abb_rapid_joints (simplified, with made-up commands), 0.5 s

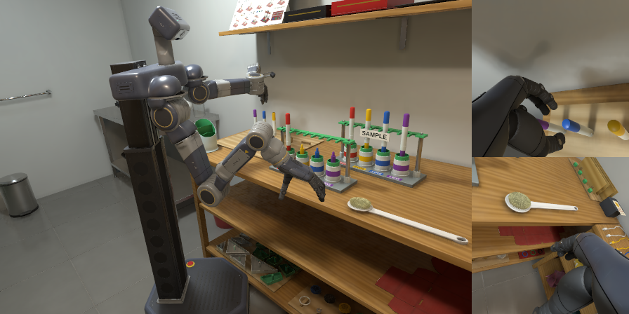R joints 12 26 14 109 10 -100 -22, 481 -320 132, 0 0 -100, 100 0 0, 96, tips 15 -12 123, 21 106 124, 4 106 125, -13 107 122, -28 104 102. L joints 32 90 81 55 -76 -62 -15, 388 755 222, -1 -1 -100, -27 -96 1, 35, tips 15 -22 124, 23 -72 125, 6 -72 125, -10 -40 66, -21 -39 59. Torso joints 576. Base. Camera 383 -1173 602, -10 93 -36, 99 7 -9
T_ROB_R: MoveAbsJ [12.0,25.9,14.4,108.7,9.8,-100.1,-22.2], v10, fine, tool0;
T_ROB_R: g_MoveTo 96.0;
T_ROB_R: Set_thumb [14.9,-12.0,123.1];
T_ROB_R: Set_index [21.1,105.6,124.2];
T_ROB_R: Set_middle [3.9,106.3,125.3];
T_ROB_R: Set_ring [-12.5,106.7,121.6];
T_ROB_R: Set_little [-28.2,104.4,102.2];
T_ROB_L: MoveAbsJ [32.0,89.5,80.6,55.4,-75.7,-61.8,-14.6], v10, fine, tool0;
T_ROB_L: g_MoveTo 35.1;
T_ROB_L: Set_thumb [14.8,-21.6,124.3];
T_ROB_L: Set_index [23.4,-71.9,125.5];
T_ROB_L: Set_middle [6.1,-71.5,125.0];
T_ROB_L: Set_ring [-10.1,-40.0,66.2];
T_ROB_L: Set_little [-21.4,-39.3,59.4];
Set_torso [576.2];
Set_base [0.0,0.0,0.0];

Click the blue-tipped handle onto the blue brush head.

T_ROB_R: MoveAbsJ [12.0,25.9,14.4,108.7,9.7,-100.2,-22.2], v10, fine, tool0;
T_ROB_L: MoveAbsJ [34.7,86.6,81.4,51.7,-74.0,-58.5,-13.1], v80, fine, tool0;
T_ROB_L: g_MoveTo 34.8;
T_ROB_L: Set_thumb [14.6,-21.5,124.3];
T_ROB_L: Set_index [23.3,-71.9,125.5];
T_ROB_L: Set_middle [6.0,-71.2,125.0];
T_ROB_L: Set_ring [-10.2,-40.0,66.1];
T_ROB_L: Set_little [-21.2,-39.3,59.4];
Set_torso [575.4];
Set_base [-0.2,0.2,0.0];
